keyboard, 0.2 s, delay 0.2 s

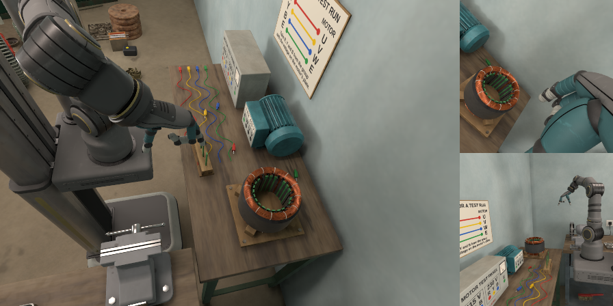R -56 369 278, 0 100 0, 97 0 23, 60, tips 13 -11 103, 13 89 104, 5 36 65. Base. Camera 1653, 9 81 59, 99 -11 0

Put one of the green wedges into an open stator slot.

> d12 f9 s6 x18 thumb 0 7 0 index 0 -8 0
